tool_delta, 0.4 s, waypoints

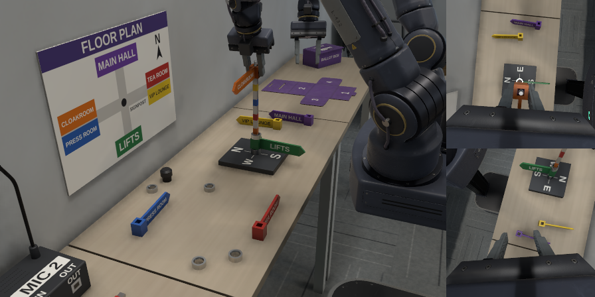R 258 402 1437, -4 92 -38, -99 0 11, 52. L 75 359 1202, 14 94 31, 90 0 -43, 26. Base. Camera 1381, -2 44 90, 100 4 0

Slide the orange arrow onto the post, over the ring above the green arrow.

R500500500 L486500540499546500496 B500500500
